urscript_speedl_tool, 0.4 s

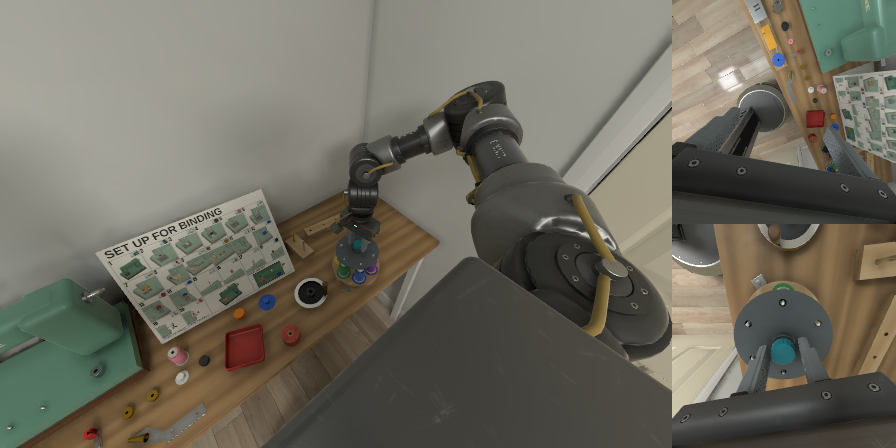R 67 615 488, 0 100 0, -78 0 63, 38. L -425 265 1, 0 100 0, -1 0 100, 110. Base. Camera 746, 0 73 68, 100 0 0

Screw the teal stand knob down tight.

speedl(in_tool([0.002, -0.001, 0.001, 0.00, 0.00, -0.01]), a=5) # right
rq_move(214) # right
speedl(in_tool([0.000, 0.000, 0.000, 0.00, 0.00, 0.00]), a=5) # left
rq_move(0) # left
set_base([0.000, 0.000, 0.000])
